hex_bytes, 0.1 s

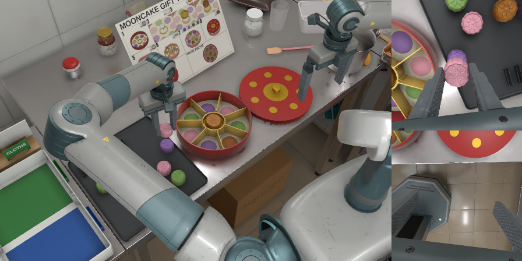R 360 911 842, 0 100 0, 87 0 49, 128. L -99 1043 793, 0 100 0, -90 0 -44, 42. Camera 1159, 0 80 60, 100 0 0

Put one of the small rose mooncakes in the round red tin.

7FF8058018008008000007E370E811800800800B2E
